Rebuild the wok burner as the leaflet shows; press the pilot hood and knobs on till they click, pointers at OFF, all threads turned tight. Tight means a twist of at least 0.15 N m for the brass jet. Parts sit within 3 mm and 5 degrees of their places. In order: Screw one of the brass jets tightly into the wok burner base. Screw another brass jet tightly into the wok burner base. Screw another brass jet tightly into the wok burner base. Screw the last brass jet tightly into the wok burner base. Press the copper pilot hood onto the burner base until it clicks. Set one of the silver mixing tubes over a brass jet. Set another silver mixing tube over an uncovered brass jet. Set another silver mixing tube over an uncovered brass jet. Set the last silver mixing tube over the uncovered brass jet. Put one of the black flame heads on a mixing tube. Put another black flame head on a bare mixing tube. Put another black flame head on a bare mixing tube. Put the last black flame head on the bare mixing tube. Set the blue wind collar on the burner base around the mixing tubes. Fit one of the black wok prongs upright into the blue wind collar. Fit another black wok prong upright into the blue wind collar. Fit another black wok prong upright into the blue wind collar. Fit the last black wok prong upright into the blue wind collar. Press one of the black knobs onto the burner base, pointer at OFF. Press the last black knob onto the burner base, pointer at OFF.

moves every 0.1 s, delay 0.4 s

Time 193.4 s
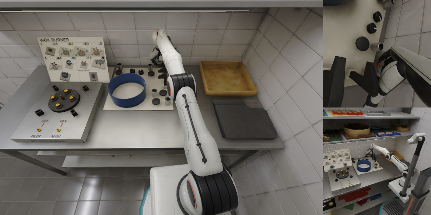C553 R506668477552582525422533553125t519459663i522648676m508561606r486557594l470556585e521599347

R510501498500500506500
R510501499500500507500
R510502499500501507500
R510502499500501507500
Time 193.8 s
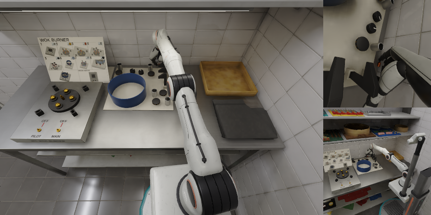C553 R506668477551582524422533554125t519459663i522648676m508561606r486557594l470556585e521599347

R510502499500501506500
R510501499499503506500
R506500498498505506500
R504500497497507505500
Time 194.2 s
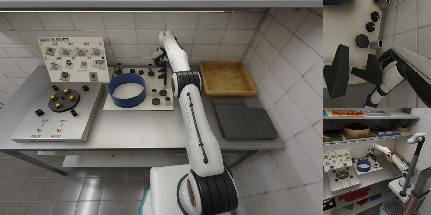C553 R509669477544587524420526554125t519459663i522648676m508561606r486557594l470556585e525595346

R502499497497509504500
R501499497497510504500
R501500496497509504500
R501499497497509503500
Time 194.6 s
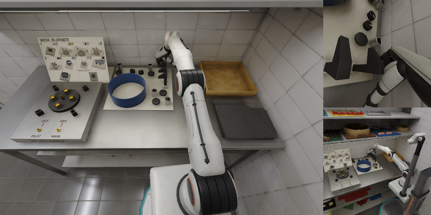C553 R512670477537591521420519557125t519459663i522648676m508561606r486557594l470556585e529594346

R501499497497509504500
R500499497497509504500
R501499497497510504500
R501499497498510504500
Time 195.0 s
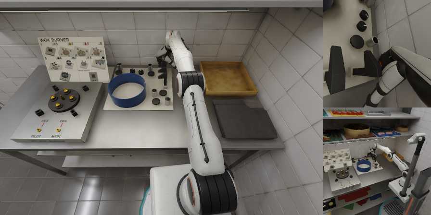C553 R513671476533594511428517567125t519459663i522648676m508561606r486557594l470556585e529597347

R501500496498509504500
R501499497498508504500
R500500497498508503500
R500500497499507503500
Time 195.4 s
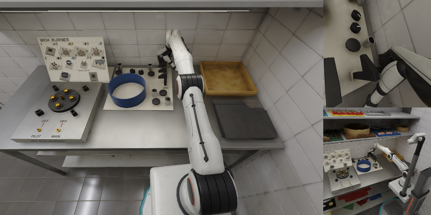C553 R512671475528596502437517576125t519459663i522648676m508561606r486557594l470556585e529601348

hold
R501498498
R501499499500500500500
hold
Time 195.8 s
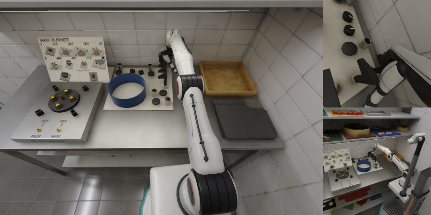C553 R512671474523597496447516583125t519459663i522648676m508561606r486557594l470556585e530601348

hold
R500499498
R500499498499503501500
R501499497499505503500
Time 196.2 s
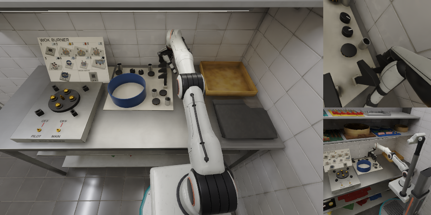C553 R512671473521598495449515585125t519459663i522648676m508561606r486557594l470556585e530600348

R502500497499506504500
R504498498499506504500
R507499499500503504500
R510500500500501504500
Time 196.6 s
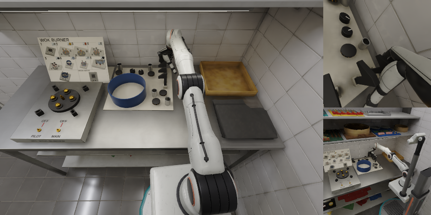C553 R512671473520598494450515585125t519459663i522648676m508561606r486557594l470556585e530601348

R511500500500501504500
R510501500500501504500
R510500499501500504500
R511501498500500504500
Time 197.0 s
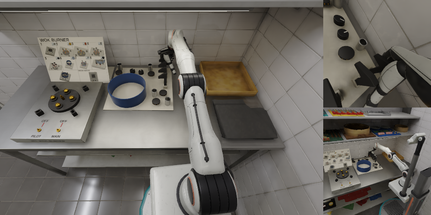C553 R513671473514599491456514589125t519459663i522648676m508561606r486557594l470556585e531599348

R510500499500501504500
R510501499500501504500
R510500498501501504500
R511500498501500504500
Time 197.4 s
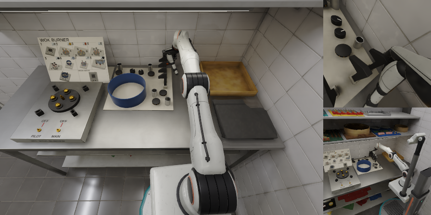C553 R517672473508599492456511589124t519459663i522648676m508561606r486557594l470556585e535598348

R509500499500500503500
R509501499500500502500
R509501498501500501500
R509500498502500500500
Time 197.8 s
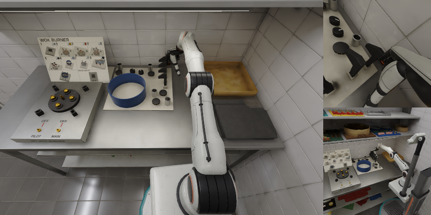C553 R521672473502600492456508589125t519459663i522648676m508561606r486557594l470556585e538597348

R508499499502499499500
R507499499
hold
hold
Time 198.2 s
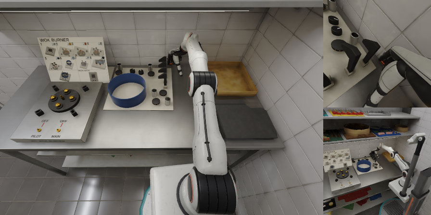C553 R525673473499600493455506589125t519459663i522648676m508561606r486557594l470556585e541597347

R501499498
hold
hold
R500499499
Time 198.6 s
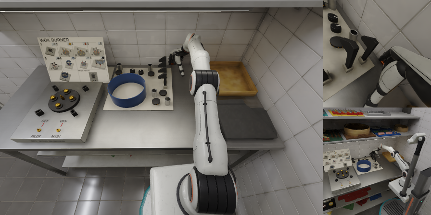C553 R527673473500600495454505589125t519459663i522648676m508561606r486557594l470556585e542595347

hold
R502499499501500499500
R505500499502499498500
R508500498503499498500
R510500498503499498500
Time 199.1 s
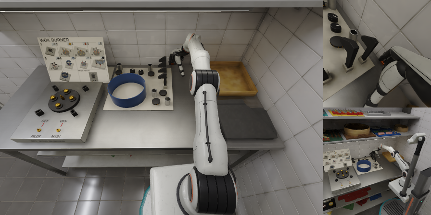C553 R527673473500600495454505589125t519459663i522648676m508561606r486557594l470556585e542595347

R510499498502498498500
R510499499502498498500
R510499499502499499500
R510500499502499499500
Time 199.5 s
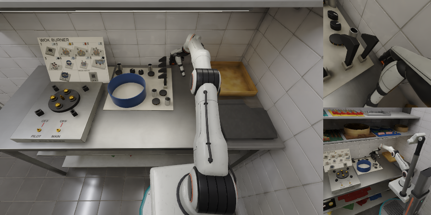C553 R529674473502600497454503588125t519459663i522648676m508561606r486557594l470556585e543592346

R510501499502498498500
R510500499503498498500
R510499499502499498500
R510499498502499498500
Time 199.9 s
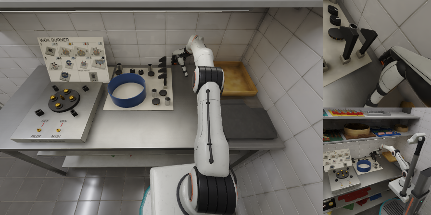C553 R534673473504600501452502587125t519459663i522648676m508561606r486557594l470556585e544590345

R510500499502498498500
R510500499502498499500
R510500499502499499500
R511500499503499498500
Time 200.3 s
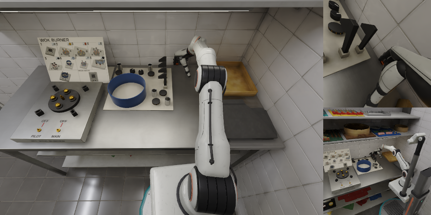C553 R538674474507600504449500586125t519459663i522648676m508561606r486557594l470556585e546588344

R510500499503498498500
R510500499
R509499499502499499500
R509500499502499498500
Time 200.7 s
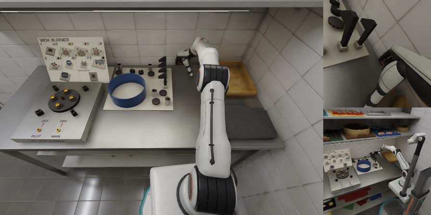C553 R543674474509599507447499585125t519459663i522648676m508561606r486557594l470556585e547587344

R507499499502499499500
hold
hold
hold
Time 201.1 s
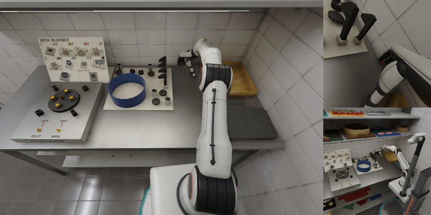C553 R547675474511599511445497584125t519459663i522648676m508561606r486557594l470556585e549585343

hold
hold
hold
R499499499
hold
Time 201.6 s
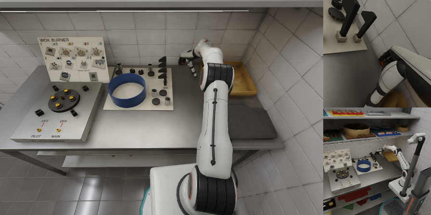C553 R549675474512598513444496583125t519459663i522648676m508561606r486557594l470556585e550585342

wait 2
Rt501506503i500496501
R498498497t503531513i500488502
R496495495t502535512i499484501
R496491492500502500500i499487500
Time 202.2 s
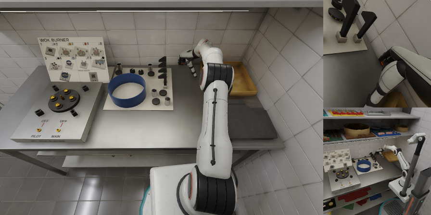C553 R549675474512598513444496583125t519459663i522648676m508561606r486557594l470556585e550585342

R497486490500504500500t500515502i500489500
R499482487500506500500i500488500
R499479485499508500500i500488500
R499479486497511501500t500503498i500488500
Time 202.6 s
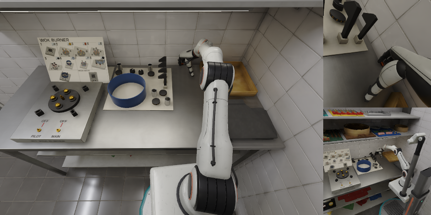C553 R548674473512598513445496583087t521489675i521633678m508561606r486557594l470556585e549583342

R500480488495513503500t500509500i500488500
R500483492493515505500t500512500i500488500
R501487496491516506500t500513500i500488500
R501489499491518506500t500511500i500488500
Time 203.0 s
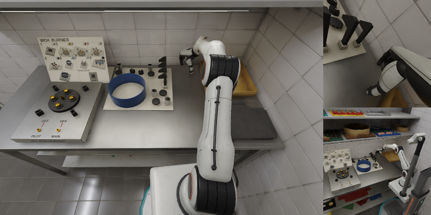C553 R547666468513599511454496589068t521500677i521617678m508561606r486557594l470556585e547573337

R501490499492519506500t500511500i500495500
R500490499493520506500t500511500i500495500
R501491500493521505500t500511500
R500493502494522504500t500512500
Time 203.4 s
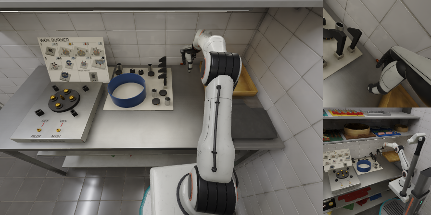C553 R547660465505600498476503597046t521515677i521602678m509561606r486557594l470556585e546569335

R500495502495522503500t500502500
R499496503497522503500t501507499i501490498m500501498r500500499l500500498
R500497503499522502500t500502500i500499500m500501500r500500501l500499500
R500499504500522501500t499504500r500500501
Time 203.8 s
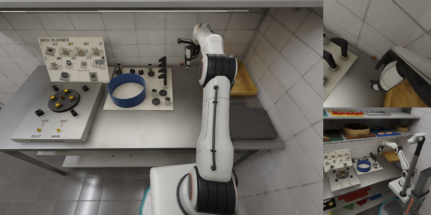C553 R547656464494599488506513599029t521529677i522597678m509561606r486557594l470556585e545572337

R499500504501522501500t499501500i499502500m500500501l500500501
R499500505502522500500t501512498i501488497m500500497r500501497l500501498
R499501505503521500500t500502500i499501500m500499500r500500499l500501500
R498502505504520500500m500500501
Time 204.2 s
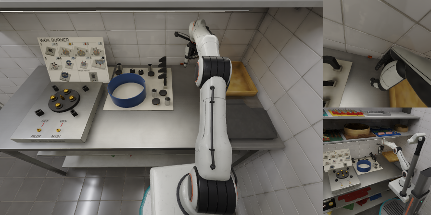C553 R546655466484598488539518591021t522535676i522593678m509562605r486557594l470555584e543575339

R498504505505519500500r500500501l501500501
R498504505506519499500r500500501
R498505506507518499500i500501500
R498505506508517499500
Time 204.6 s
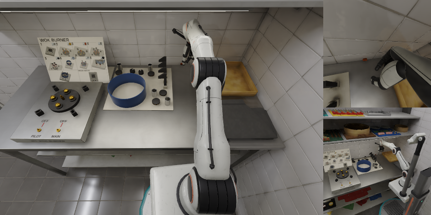C553 R546656469480598497566515574014t522541676i522591677m509561604r486557593l469556584e540577340

R498506507509517500500
R497506507510517500500
R497507507510516499500
R497508508511516500500
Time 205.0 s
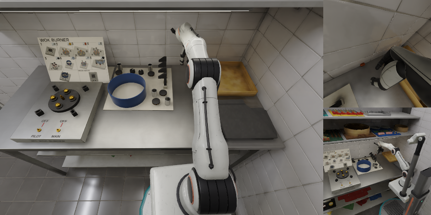C553 R546658473482597512584509553019t521538676i522595678m509562606r486557594l470556585e536578340

R497509509512516500500
R498510509512515500500
R497510509512514500500
R498509508513513500500
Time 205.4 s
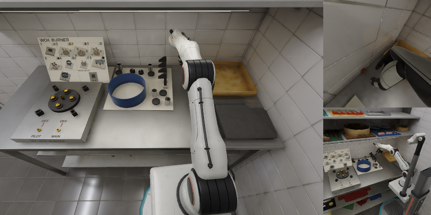C553 R545661477487594531595503531020t521538676i522595678m509562606r486557594l470556585e532580341

R497508507512511500500
R498506505508507500500
R499503503505505500500
R500500501
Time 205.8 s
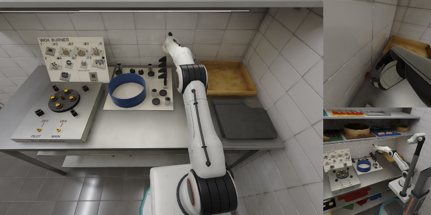C553 R544665483496587549600500509020t521538676i522595678m509562606r486557594l470556585e528586343

hold
hold
R501504502
R501510505500500499500
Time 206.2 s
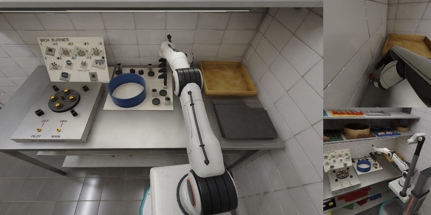C553 R544667486501581559600499499020t521538676i522595678m509562606r486557594l470556585e525591345

R500514507
R500514508
R500511506
R501508504
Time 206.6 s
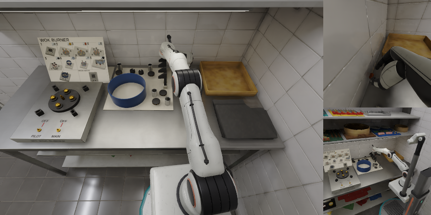C553 R544668487502581559600499499020t521538676i522595678m509562606r486557594l470556585e525593346

R500504503
R500504502
hold
hold
